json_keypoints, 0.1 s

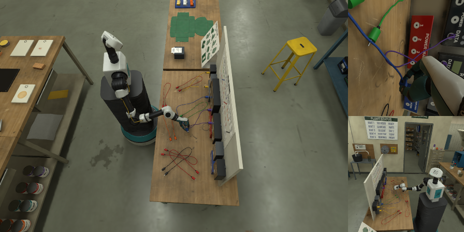R 510 -486 77, 22 -74 -64, 96 29 -1, 3, tips 15 35 124, 16 60 125, 6 45 63, -10 42 57, -22 41 51. Base. Camera 393 -1133 1562, 1 47 -88, 99 -12 -5
{"arm": {"points": [483.5, -397.9, 154.3, 499.1, -489.5, 77.5, 520.6, -482.8, 77.3], "thumb": [15.0, 34.9, 123.8], "index": [16.2, 59.9, 125.1], "middle": [6.4, 44.9, 63.4], "ring": [-10.3, 41.7, 56.6], "little": [-21.6, 41.0, 51.4]}, "base": [0.0, 0.0, 0.000]}

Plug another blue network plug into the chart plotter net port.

{"arm": {"points": [487.8, -362.7, 197.4, 524.1, -447.3, 119.8, 541.4, -437.2, 119.5], "thumb": [20.0, 68.1, 107.4], "index": [22.7, 27.6, 107.4], "middle": [6.4, 44.7, 62.5], "ring": [-10.5, 41.9, 56.4], "little": [-21.6, 41.9, 50.5]}}
